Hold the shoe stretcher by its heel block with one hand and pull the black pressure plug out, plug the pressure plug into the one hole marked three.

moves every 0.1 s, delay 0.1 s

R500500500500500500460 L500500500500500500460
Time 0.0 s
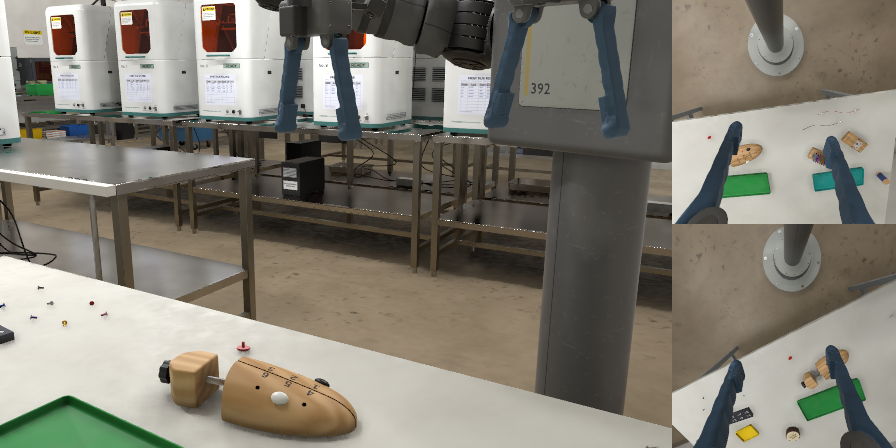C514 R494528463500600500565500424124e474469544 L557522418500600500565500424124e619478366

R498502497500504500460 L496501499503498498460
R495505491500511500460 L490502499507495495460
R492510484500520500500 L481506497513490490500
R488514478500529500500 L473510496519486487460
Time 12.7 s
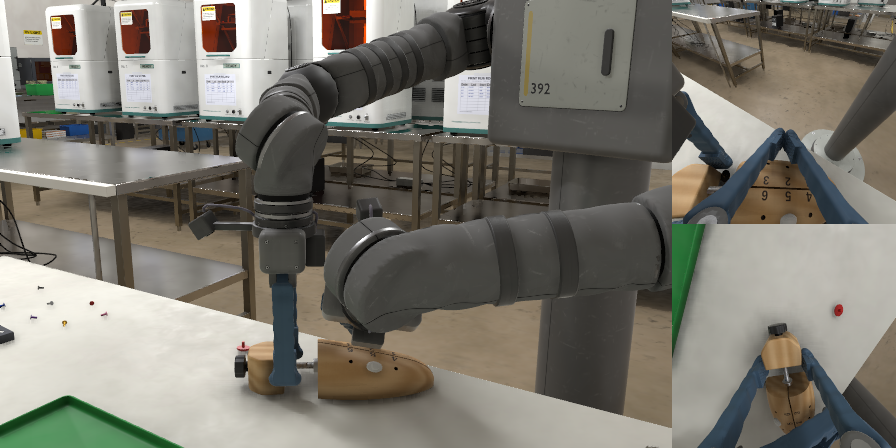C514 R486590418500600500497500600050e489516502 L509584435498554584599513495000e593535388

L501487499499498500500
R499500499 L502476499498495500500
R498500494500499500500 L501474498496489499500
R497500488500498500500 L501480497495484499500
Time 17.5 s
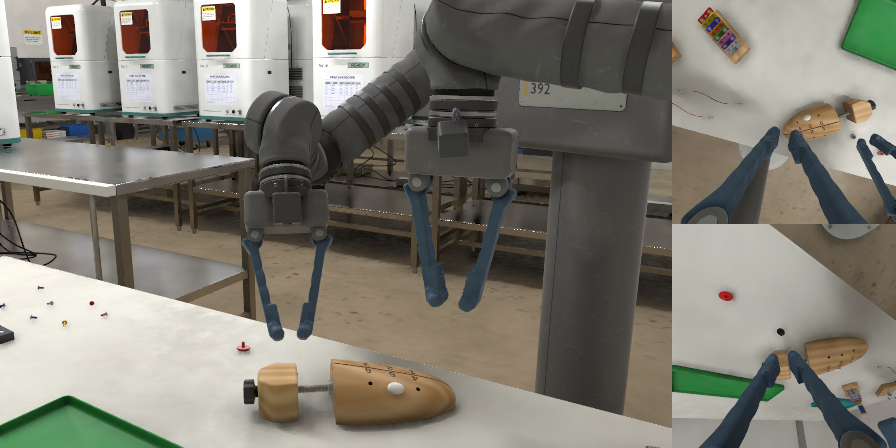C514 R487582420504587452600500509014e491545532 L530563397499600495408501538015e608507369

L506501489505485499500
hold
L501500497
hold
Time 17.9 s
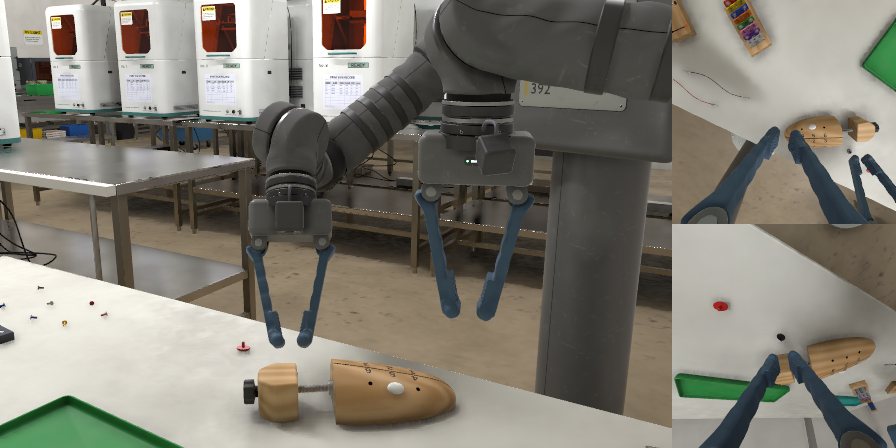C514 R487584420502587450600500503014e492547534 L533563393501600502402500520015e612508368

hold
R500501500500494500504
R501503500500487500500
R501505500500481500500
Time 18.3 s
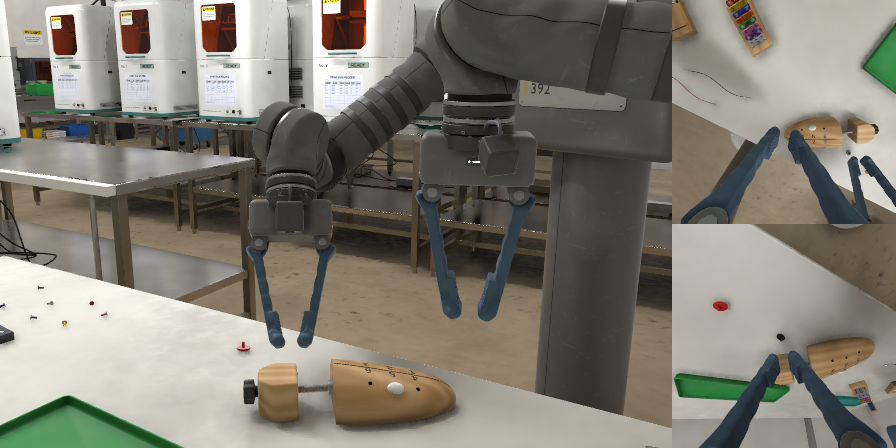C514 R488584420502587450600500505014e492547534 L533563393501600502402500519015e612508368

R502506501500478500500
R502507501500477500500
R502508501500477500500
R501512501500481500500
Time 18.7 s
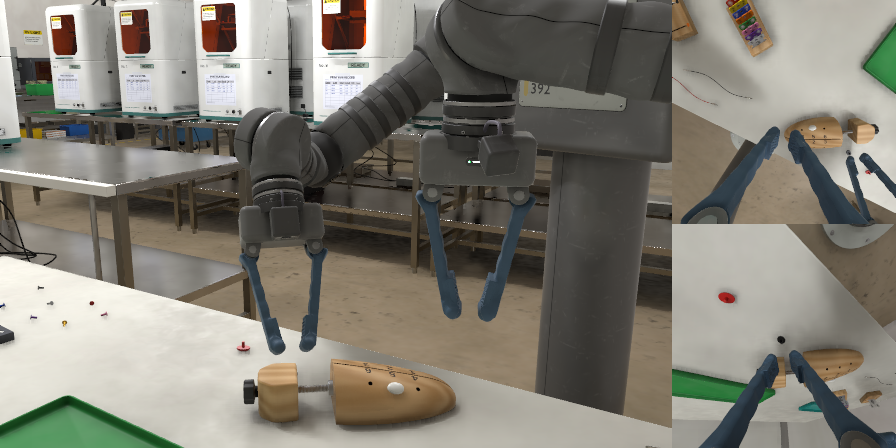C514 R488586421513587452597500526018e490545533 L533563393501600502402500519015e612508368

R502515501500486499500
R501516501500492500500
R501515500500496500500
R500513500
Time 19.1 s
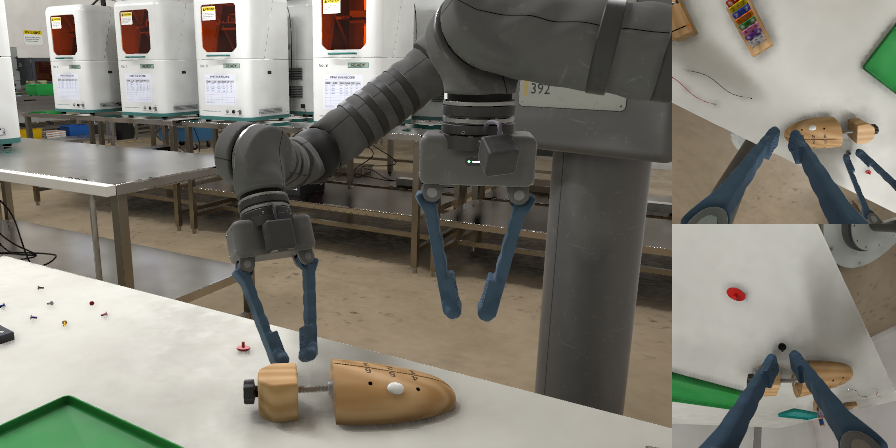C514 R488590421522587455590500543018e490544532 L533563393501600502402500519015e612508368

R500510500
hold
hold
hold
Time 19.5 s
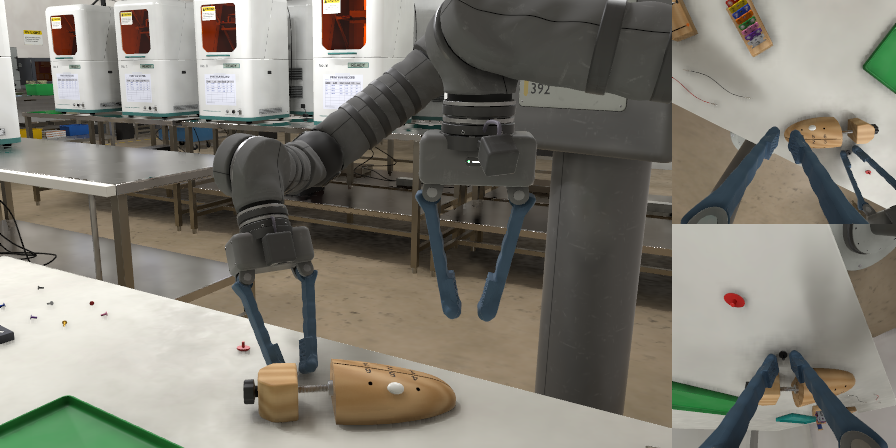C514 R488593421522587455590500544018e491545531 L533563393501600502402500519015e612508368

hold
hold
R500499500
R500497500
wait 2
R500499499
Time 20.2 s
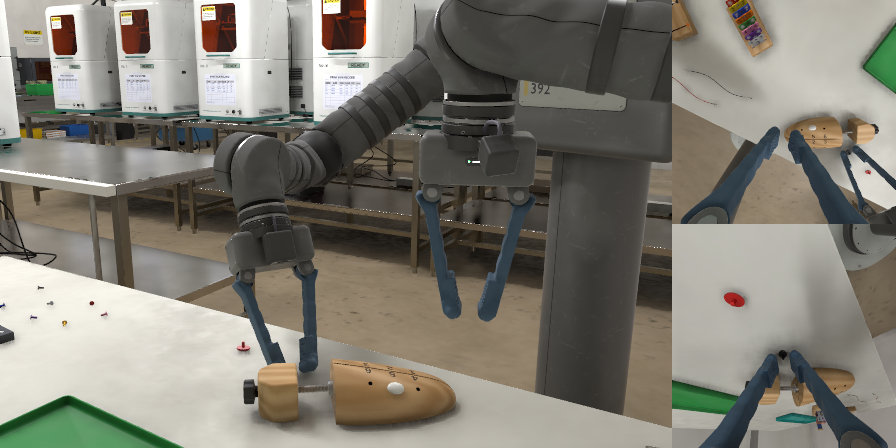C514 R489593421522587456590500544018e490545531 L533563393501600502402500519015e612508368

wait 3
R501499500
R501499501500500500482
hold
hold
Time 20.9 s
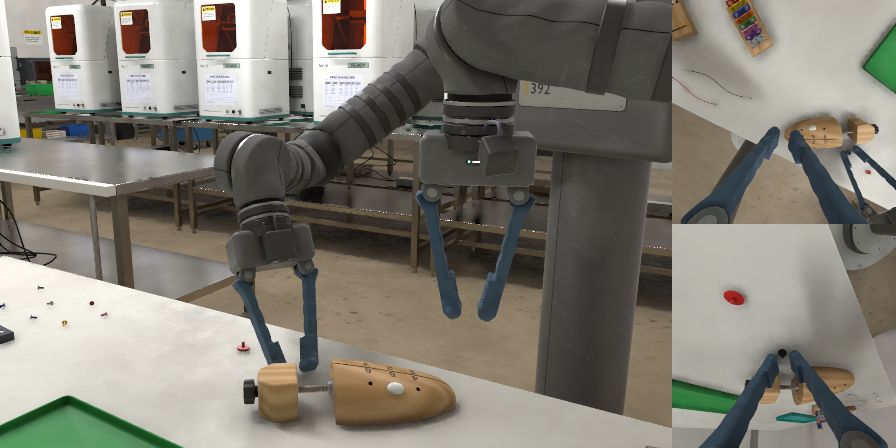C514 R489592421522587455590500544018e490544531 L533563393501600502402500519015e612508368

hold
hold
hold
hold
hold
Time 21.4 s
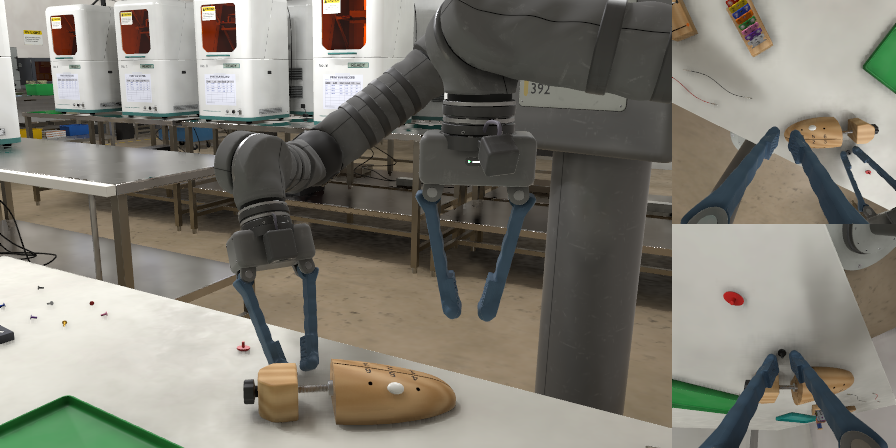C514 R489592421522587455590500544013e490544531 L533563393501600502402500519015e612508368

hold
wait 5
R500494500499499500500
R499489500498498501500
R499486500494496505500
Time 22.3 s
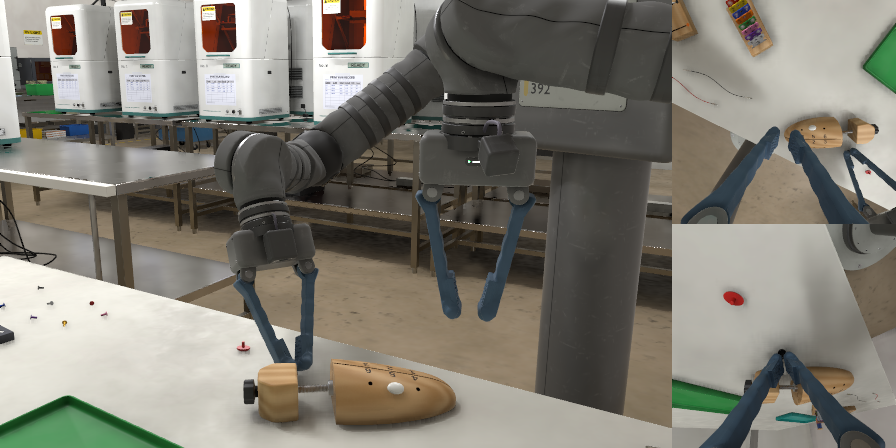C514 R489592421522587455590500544002e490544531 L533563393501600502402500519015e612508368

R499487500489493508500
R499489501485491511500
R498490501483490512500
R498490501482489513500
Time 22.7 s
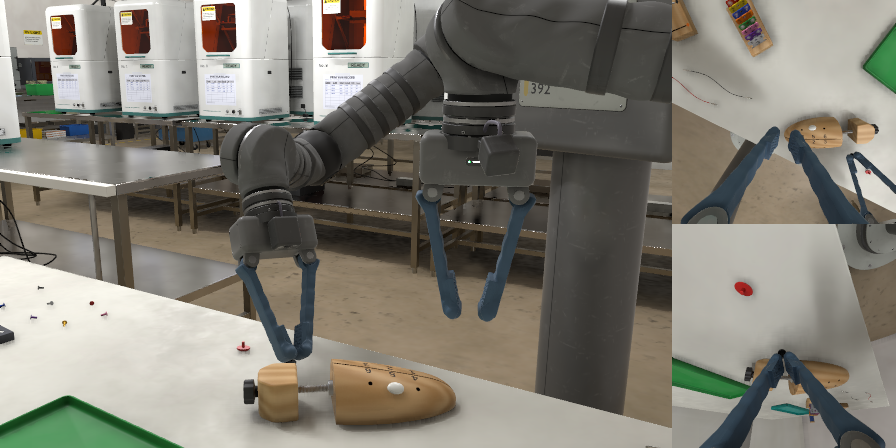C514 R488588421519584449586510549002e490545536 L533563393501600502402500519015e612508368

R498490501482489514500
R498490502482488514500
R497491502482488514500
R497491503482489513500
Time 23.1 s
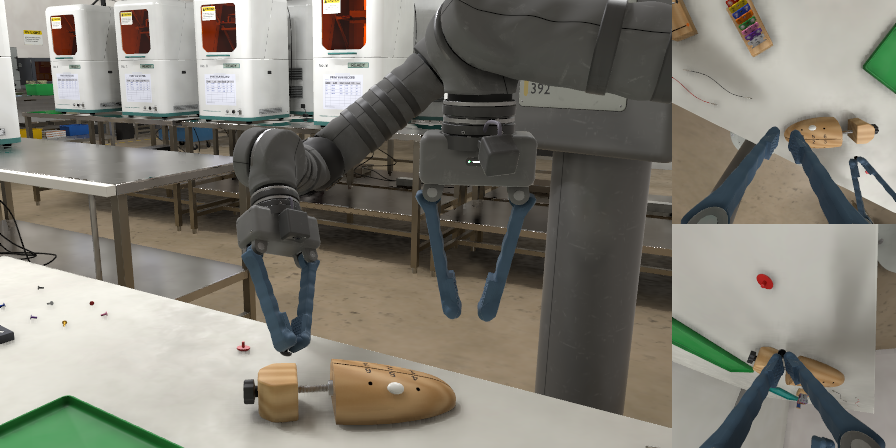C514 R488585421514575436577533555002e492549545 L533563393501600502402500519015e612508368

R497492503482489513500
R497492504481489513500
R497493504481488514500
R497493504481488514500
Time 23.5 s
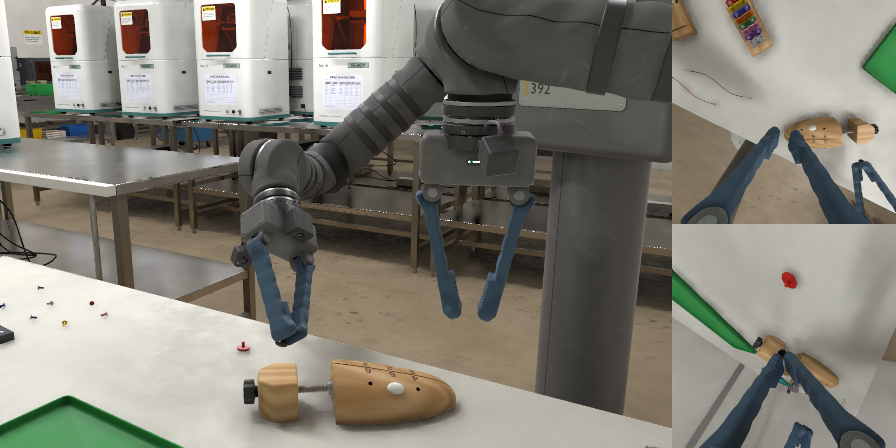C514 R487582422513563424563554556002e495553553 L533563393501600502402500519015e612508368

R497494505482489514500 L498500501
R497494506482489513500 L485501506
R497495506482489513500 L469501511
R496495507481489513500 L452503518
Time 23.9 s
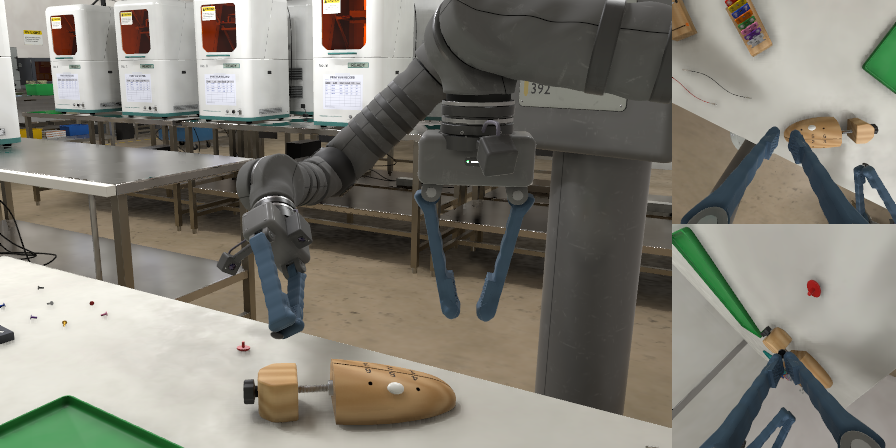C514 R486580424515549414547573550002e498555560 L532563394501600502402500519015e611509369

R495495507481489514500 L441505522
R495496508481489514500 L436508526
R495496508482489514500 L434511528
R496496508482489514500 L435515529
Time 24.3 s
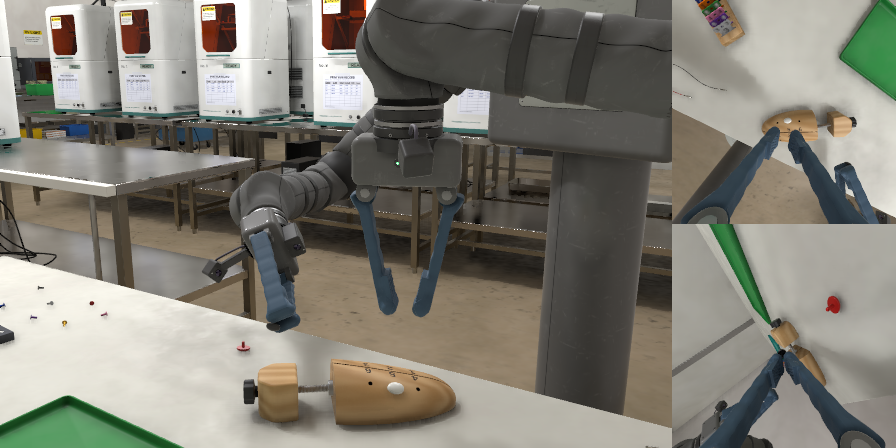C514 R485578426520534408529587539002e501558564 L515564400501600502402501519015e595508375

R496497509482489514500 L436518531
R496497509482489513500 L439524532
R496498509483490512500 L443530533
R497498506488493509500 L450535532
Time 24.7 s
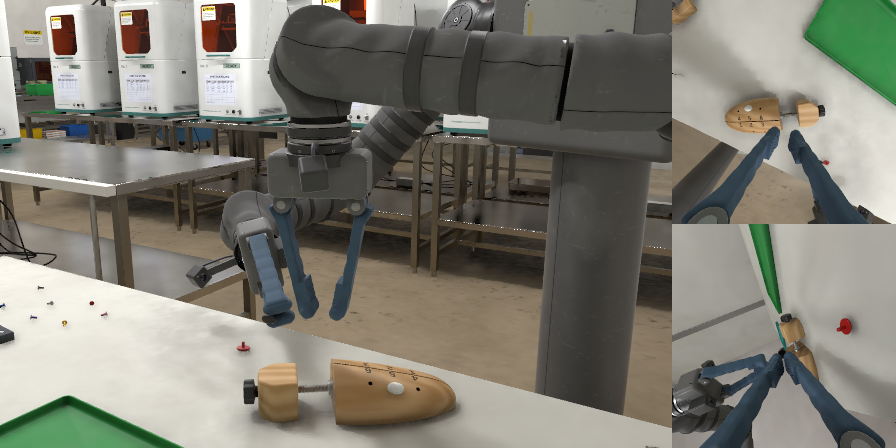C514 R484578429528520406512596524002e505562563 L495570409502600502402501519015e575509389

L458538530
L469535525
L480529519
L489519512
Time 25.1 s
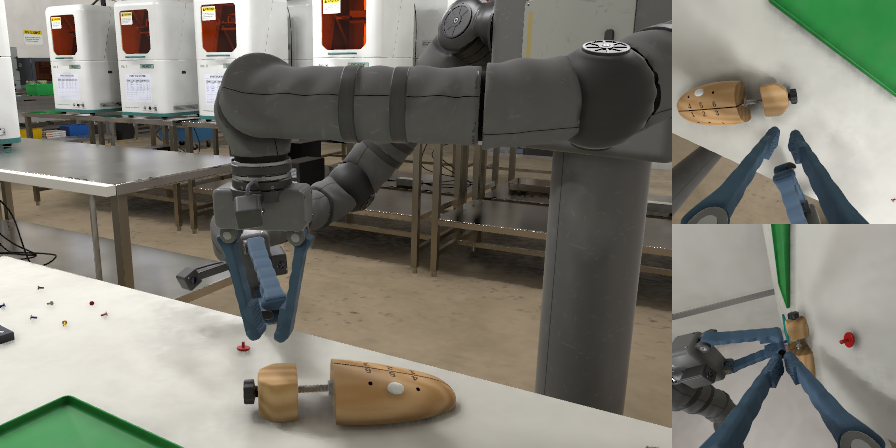C514 R483577430532512406503599514002e507563561 L481581418502600502402501519015e562513406

hold
hold
hold
hold
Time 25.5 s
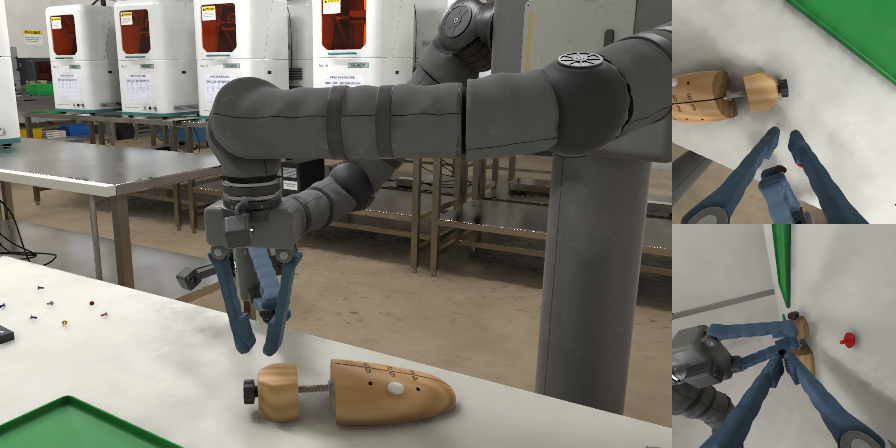C514 R483577430532512406503599514002e507563561 L478585421501600502402501519015e560515410

hold
L501500504
L501499507
L502499511
L502498511e501496497
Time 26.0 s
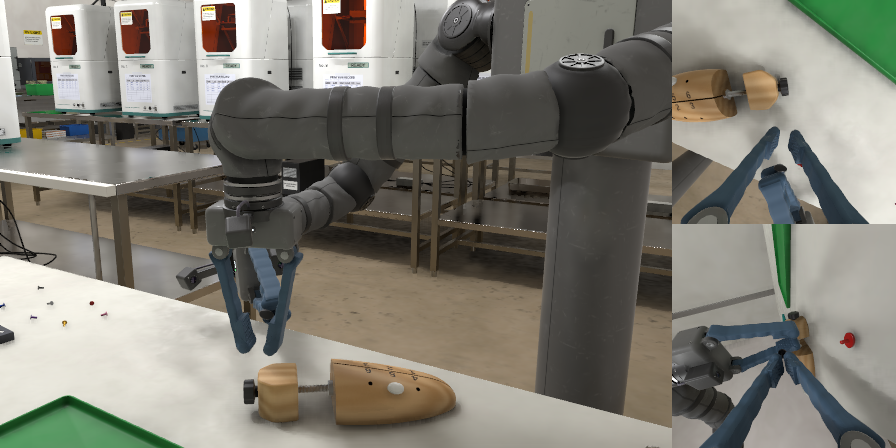C514 R483577430532512406503599514002e507563561 L478585422501600502402500519015e561515410

L502499510e500495497
L502498508e500493497
hold
hold
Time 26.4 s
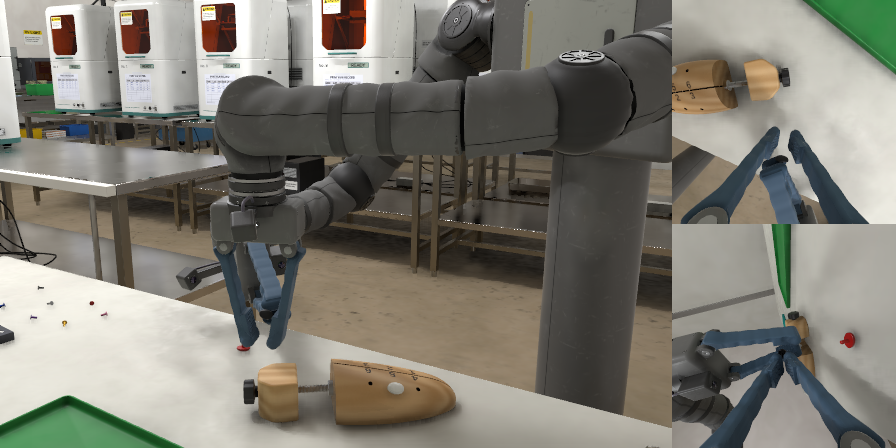C514 R483577430532512406503599514002e507563561 L479585425500600502402500519015e561514409

hold
hold
L500499500
L500498500
L500497500
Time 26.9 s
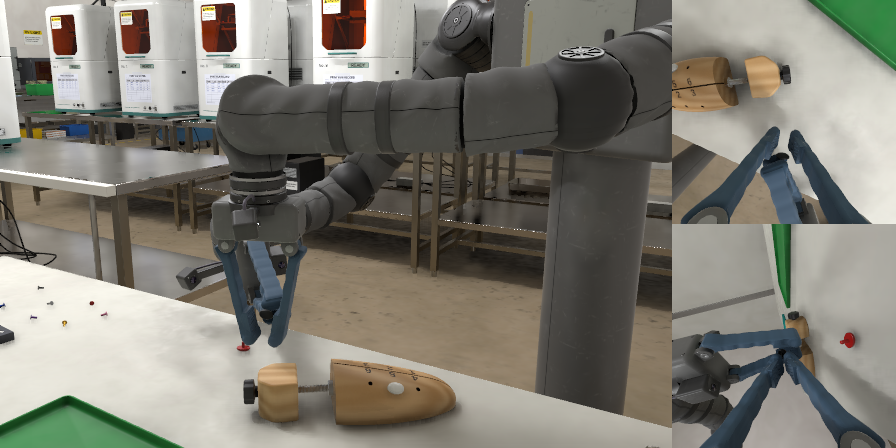C514 R483577430532512406503599514002e507563561 L479585426501600502402500519015e561513409

hold
hold
hold
hold
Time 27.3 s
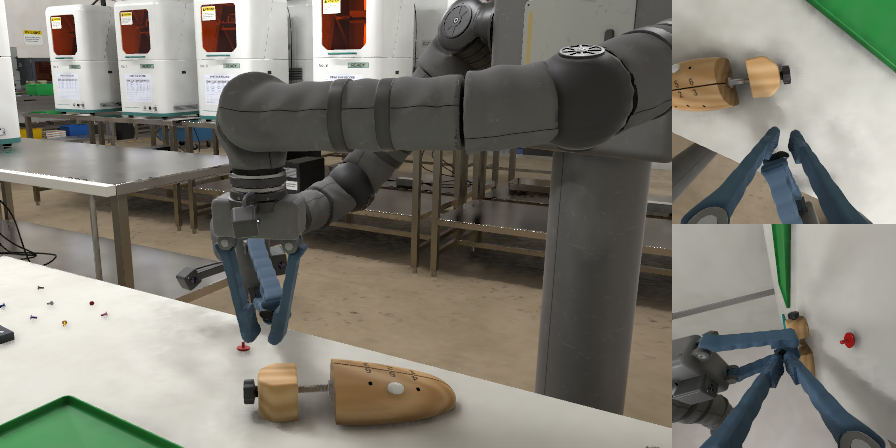C514 R483577430532512406503599514002e507563561 L479584426501600502402500519015e561513409

L500500500500500500485
hold
hold
hold
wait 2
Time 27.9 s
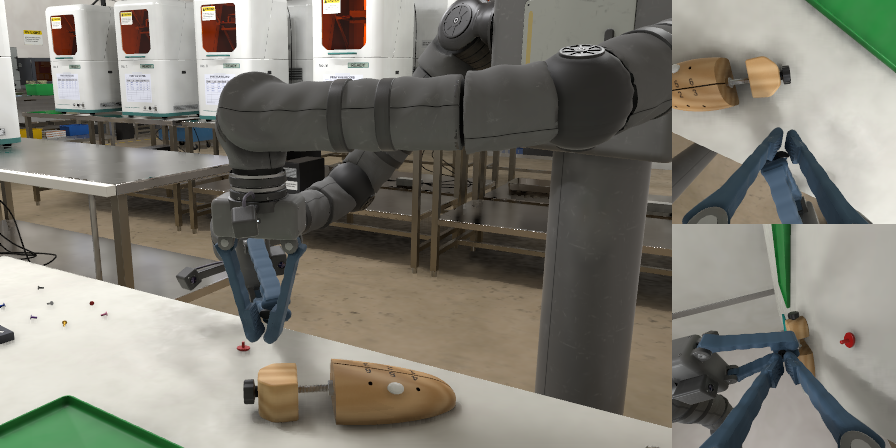C514 R483577430532512406503599514002e507563561 L479584426501600502402500519004e561513409

hold
hold
hold
hold
R500500500500500500510
R500500500500500500507
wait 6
R500499501
R500499503
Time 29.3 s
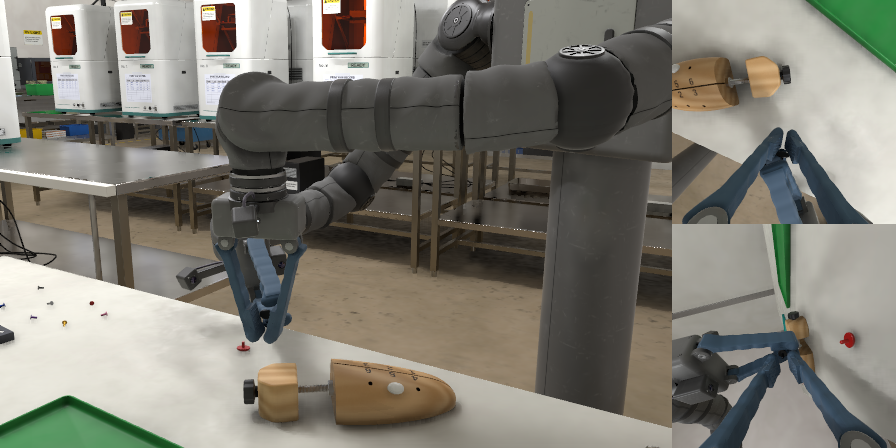C514 R483577430532512406503599514013e507563561 L479584426501600502402500519004e561513409

R501499506
R502499510
R502499512
R502498512
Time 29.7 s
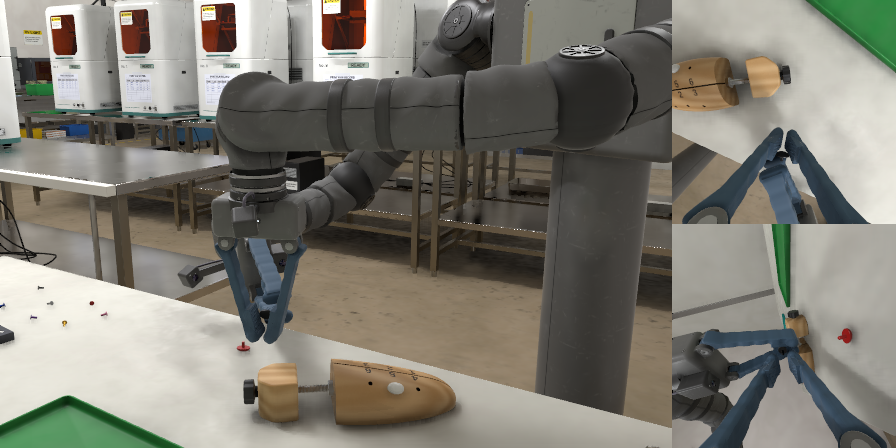C514 R483577432532512406503599514013e507563563 L479584426501600502402500519004e561513409

R502498509
hold
R501500503
hold
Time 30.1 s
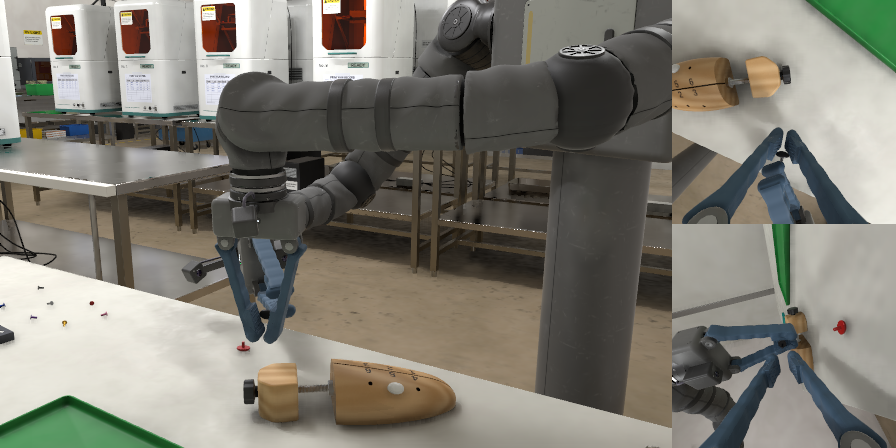C514 R484576435532512406503599514013e508563566 L479584426501600502402500519004e561513409

hold
R500500500
hold
R498499501502500501500 L502497499499502500500
R496498502505500502500 L505492497498506501500
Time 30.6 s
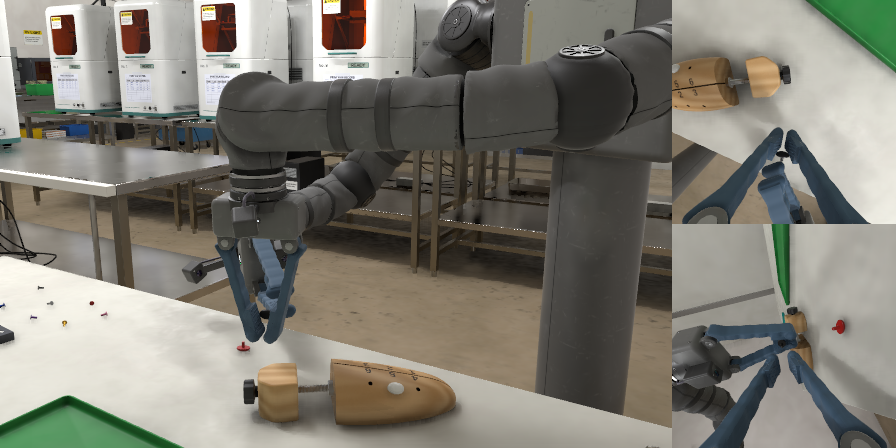C514 R484576435532512406503599514013e508563566 L479584426501600502402500519004e561513409

R493497504509501503500 L508488495496512501500
R491496504513501503500 L510487494494519502500
R490495503516501504500 L512488493491526502500
R490494502517501504500 L514488493489532504500
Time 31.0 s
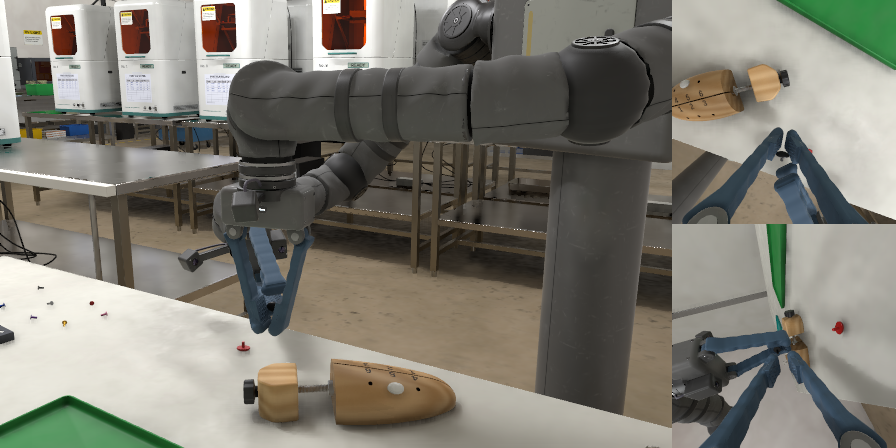C514 R482576436531522408501597524013e504559568 L481581425499600497406500533004e562511405

R491494500518502505500 L516489493488536505500
R492494498519502505500 L518489493489538506500
R493494495520502505540 L519489494489539507500
R494494493520502505540 L521491494490540509500
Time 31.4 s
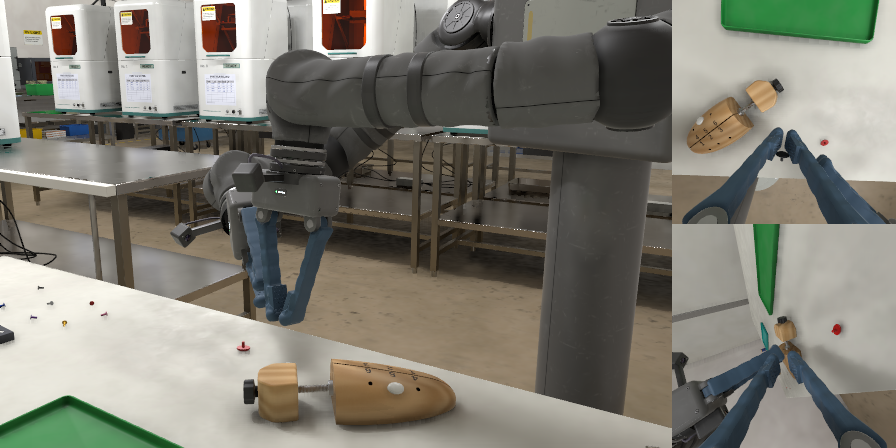C514 R479574436528541413496591542013e495550569 L486577423489598486425501566004e568507397

R496494491519502505540 L522492494491540510500
R497495489519502505540 L523493495493540511500
R499495487519502505540 L523494496494540512500
R499496486520502505526 L523495496495539513500
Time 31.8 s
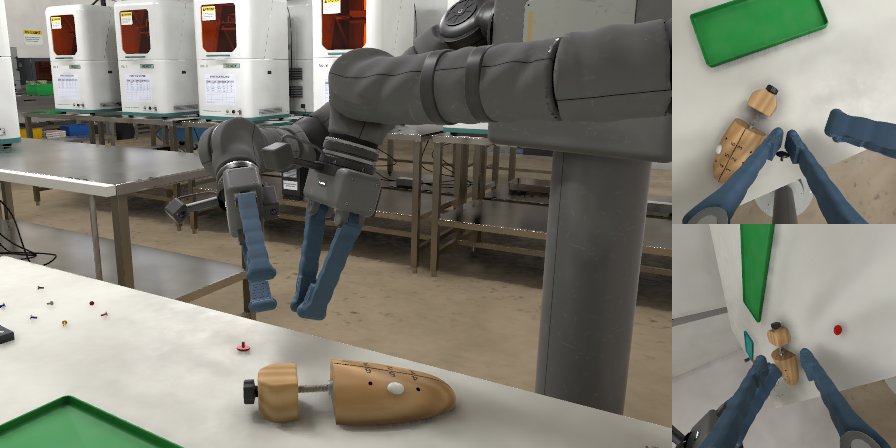C514 R478572433524560423493580560054e487541564 L493574421472595485460503592004e579505385

R501496485520502505500 L523496497496539513500
R502496483520502505500 L523497498498540514500
R503497482520501506500 L523497499499540514500
R504497481520501506500 L523498499501540514500
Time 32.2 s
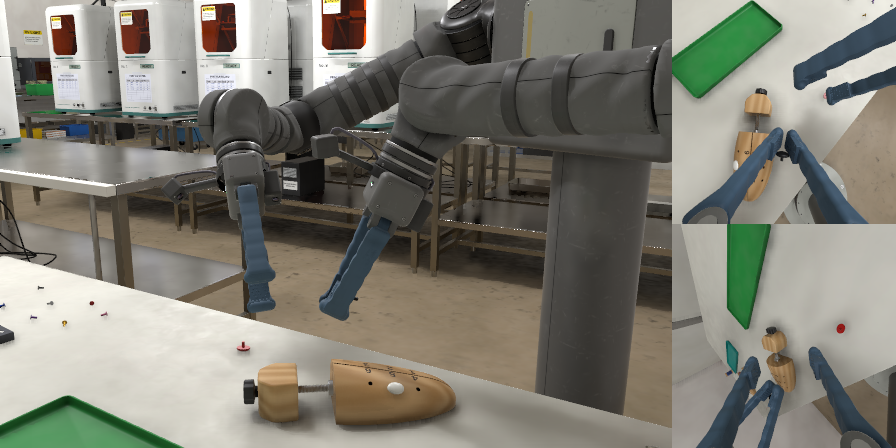C514 R478571428519576438490565576076e481533552 L500573420454589497502505600004e595506375

R505498481520502506500 L523499500503540514500
R506498481519502505500 L522501501504540514500
R507499481519502505500 L521502501506540513500
R507500480519502505500 L520502501507539513500
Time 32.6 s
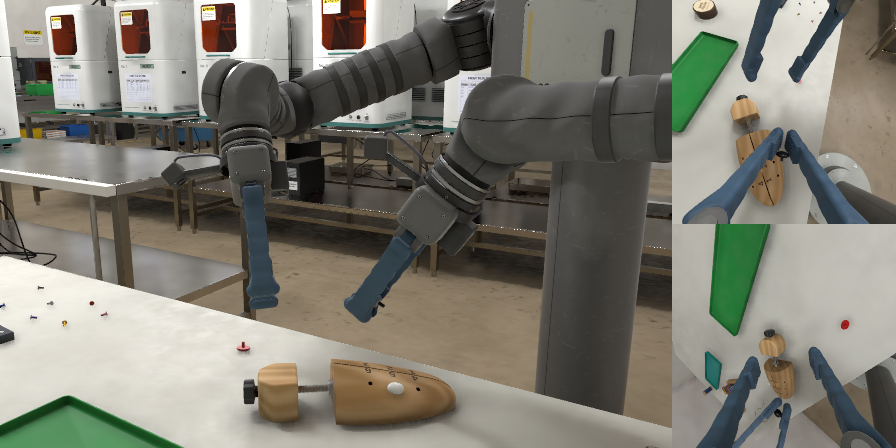C514 R480570422513588455489547588076e478524536 L508573420446581521544506590004e614509368

R508501481520502505500 L517502501509539512500
R509501481519502505500 L516503502510538511500
R509502482519501506500 L514504503511539511500
R509503483519501506500 L513505505512539510500
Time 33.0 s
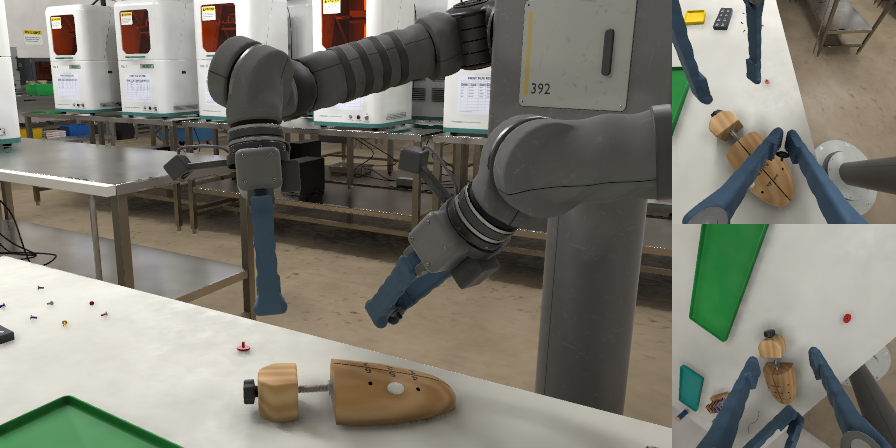C514 R483571416508596474488527596076e480514518 L514574420452572550576506564004e624512366

R509504484518501505500 L511505506512539509500
R508504486516502505500 L509505507513539508500
R509505486513502504500 L507505508512536506500
R512508484510501503500 L505505507511532504500
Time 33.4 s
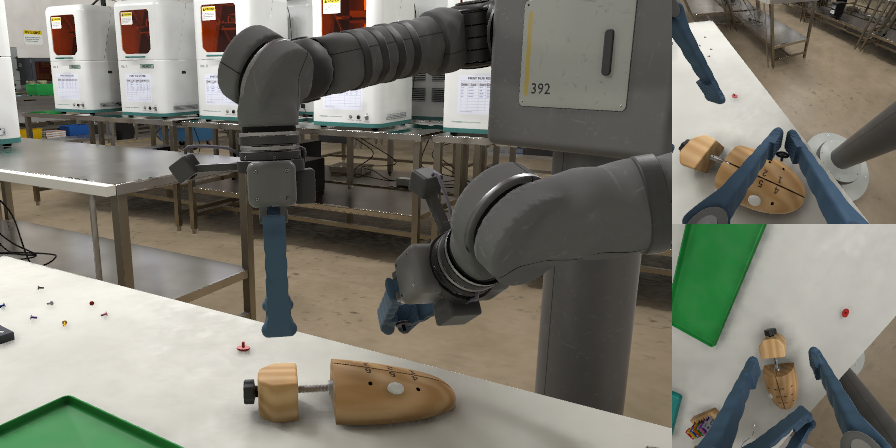C514 R485572411503600493489508599076e487507501 L517577422472560575595508529004e618518369

R514511483 L501506508509524503500
R514513485503500502500 L495510509505515502500
R511512488 L492513510
R507508493
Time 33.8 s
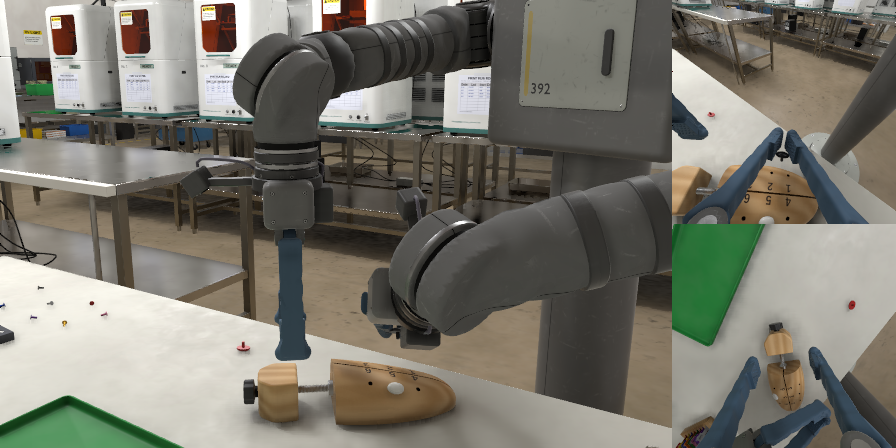C514 R489575406500600500489500599076e495505490 L517579424491552585599510505004e604521375

L496506504500501500500
R502501499500500500500
hold
hold
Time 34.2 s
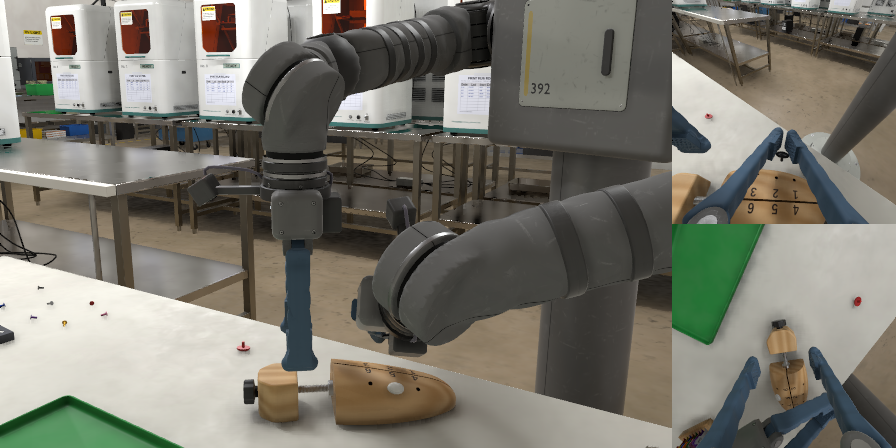C514 R491577405500600500489500599076e497506488 L516581426492552585599510503004e600522377

R500500500
R500507500
R500522499500501500500
R500533499
R500537500
